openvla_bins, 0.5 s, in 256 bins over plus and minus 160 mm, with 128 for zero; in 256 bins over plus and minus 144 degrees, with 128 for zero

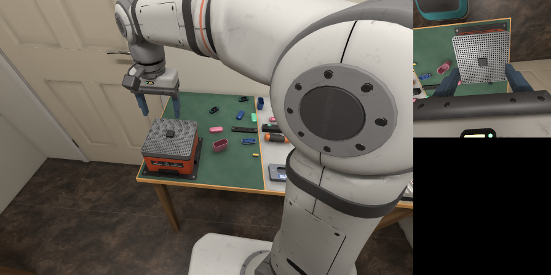R -126 -71 517, 0 67 75, -99 -9 8, 80. Base. Head 8 48. Camera 579, 0 -67 -74

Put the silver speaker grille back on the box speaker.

done
